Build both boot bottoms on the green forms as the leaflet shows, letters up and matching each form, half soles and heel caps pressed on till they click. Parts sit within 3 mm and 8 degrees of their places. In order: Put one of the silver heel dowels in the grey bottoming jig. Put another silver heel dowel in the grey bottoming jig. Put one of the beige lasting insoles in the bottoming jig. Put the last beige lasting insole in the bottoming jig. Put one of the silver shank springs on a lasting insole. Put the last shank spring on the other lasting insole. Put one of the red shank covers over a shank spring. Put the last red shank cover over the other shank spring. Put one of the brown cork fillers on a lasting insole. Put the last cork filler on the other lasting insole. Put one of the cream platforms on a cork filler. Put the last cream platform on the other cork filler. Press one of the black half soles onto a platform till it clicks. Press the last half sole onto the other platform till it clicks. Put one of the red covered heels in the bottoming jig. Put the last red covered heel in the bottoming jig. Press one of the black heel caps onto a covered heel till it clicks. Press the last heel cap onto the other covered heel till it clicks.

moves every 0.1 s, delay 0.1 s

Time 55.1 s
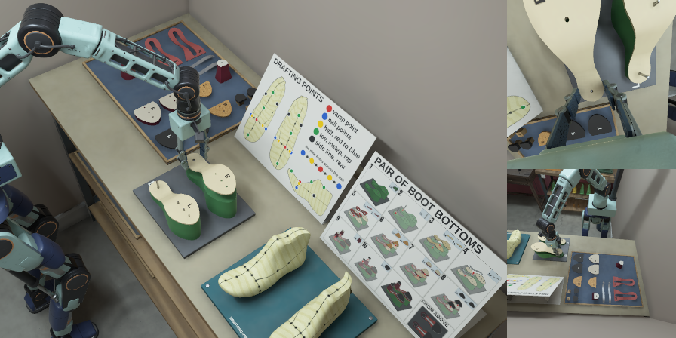C551 R462810509499600500421499439053e386696503

R500507500
R500509500
R500510500
R500510500
R500507500
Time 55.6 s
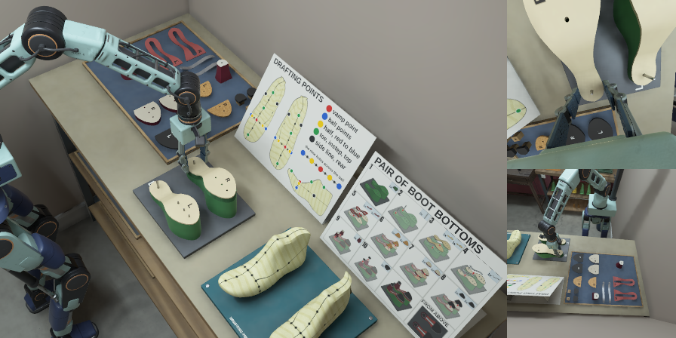C551 R462815509499600500421499439053e388698503

R500505500
R500504500
R499506500
R500506500500500500500
R500505500
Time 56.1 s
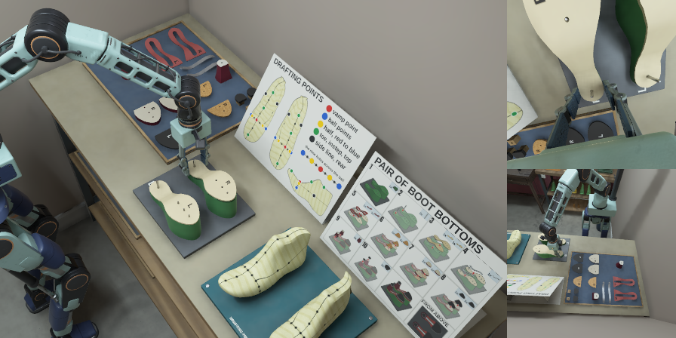C551 R462818509500600500421499439053e389699504

R500503500
hold
hold
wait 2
R500501500500500500510
hold
